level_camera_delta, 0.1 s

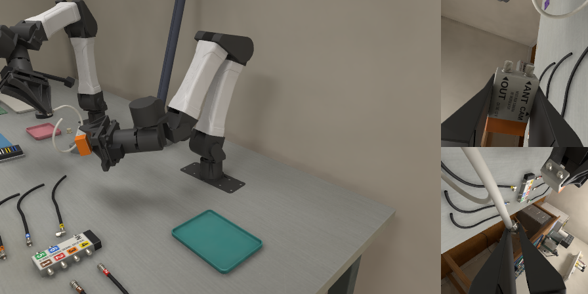R -457 300 870, 41 60 -69, 73 -67 -14, 11. L -328 335 785, -99 12 4, 12 98 16, 44. Camera 495, 0 42 91, 100 0 0

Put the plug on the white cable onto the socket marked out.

R478494516497504491490 L466492523499515507490
